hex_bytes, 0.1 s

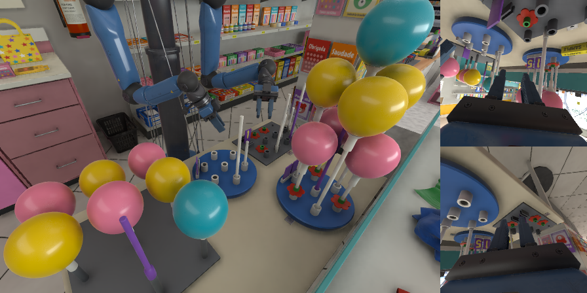R 8 444 701, 54 84 1, -2 0 100, 24. L 180 387 703, -12 56 -82, 99 0 -14, 34. Base. Camera 1314, 1 62 79, 100 -1 0

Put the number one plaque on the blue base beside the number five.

78780785779A809742BE982B85674A7FC809805A26800800800
